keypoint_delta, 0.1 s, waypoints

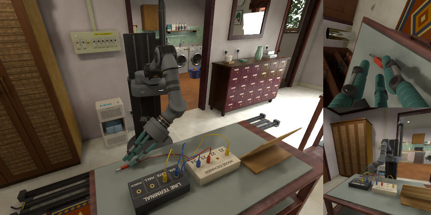R -154 476 482, -70 62 -37, -13 39 91, 27. Base. Camera 521, -2 44 90, 100 4 0

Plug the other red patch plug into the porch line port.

R489511494501500499500500499 B500500500
